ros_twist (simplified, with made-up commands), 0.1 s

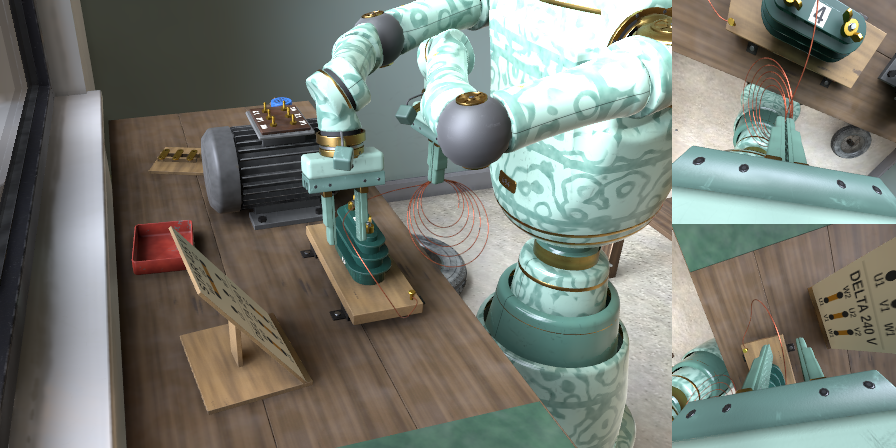R 513 163 190, 0 20 -98, 100 -3 -1, 34. L 297 -1 180, 0 -1 -100, 17 -99 1, 1. Base. Camera 789 1015 716, -25 -83 -49, -96 29 0

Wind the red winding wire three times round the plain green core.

right_twist: {linear: {x: 0.000, y: 0.000, z: -0.012}, angular: {x: 0.00, y: 0.00, z: 0.00}}
right_gripper: {position: 0.034}
left_twist: {linear: {x: 0.000, y: 0.000, z: 0.000}, angular: {x: 0.00, y: 0.00, z: 0.00}}
left_gripper: {position: 0.000}
cmd_vel: {linear: {x: 0.000, y: 0.000}, angular: {z: 0.00}}
